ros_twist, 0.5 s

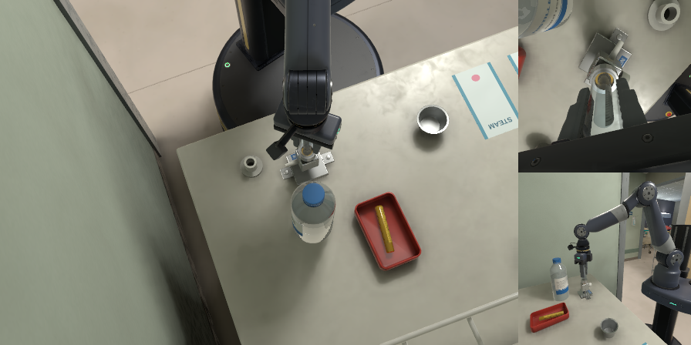R 452 -294 127, 0 0 -100, -84 -54 0, 29. Camera 794 -548 1222, -30 13 -95, 57 82 -7

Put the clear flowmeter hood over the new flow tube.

twist: {linear: {x: 0.001, y: 0.000, z: -0.001}, angular: {x: 0.01, y: 0.01, z: -2.08}}
gripper: {position: 0.000}
